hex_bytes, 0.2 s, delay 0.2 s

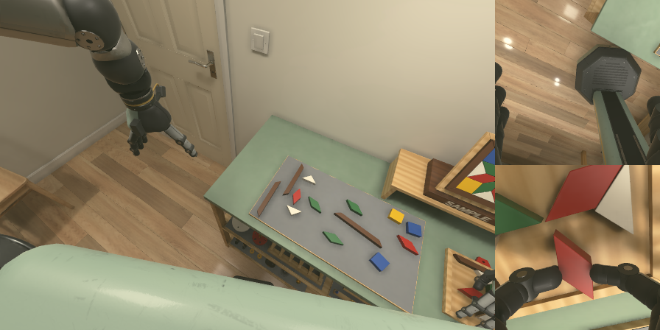R 665 701 31, -6 100 -3, -67 -6 -74, 22, tips 0 -22 129, 23 87 141, 0 18 131, -23 86 141. L -219 410 345, 0 100 0, 99 0 -17, 126, tips 0 76 145, 23 -74 147, 0 -74 147, -23 -74 147. Base. Camera 731, 0 82 58, 100 0 0

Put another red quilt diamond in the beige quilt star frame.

8128037F580380A7CAF0F800800800800800800800800800800800800800800800800800800000800800800800800800800800800800800800800800800
